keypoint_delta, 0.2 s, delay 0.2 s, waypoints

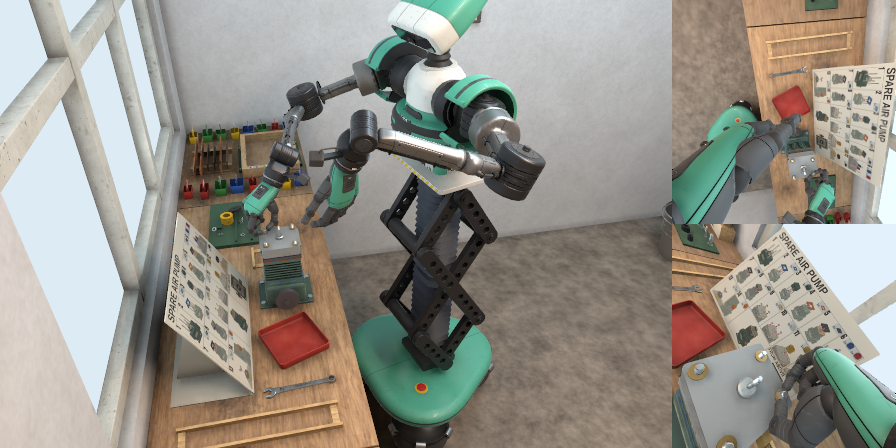R -229 866 1248, 0 100 1, -74 0 -68, 5, tips 19 32 106, 18 60 109, 6 45 63, -10 42 56, -22 42 51. L -77 606 1011, -64 41 65, -24 -91 34, 10, tips 69 -88 87, 29 -109 120, 5 -116 127, -18 -110 121, -41 -93 104. Base. Camera 1057, -2 56 83, 100 4 0

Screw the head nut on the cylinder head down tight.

R500500498485501511517501484t499497500i499506499m500499510r500499507l501498507 L500501499500503498498495502t499501500i500500500m500500500r500501500l500500500 B500500500
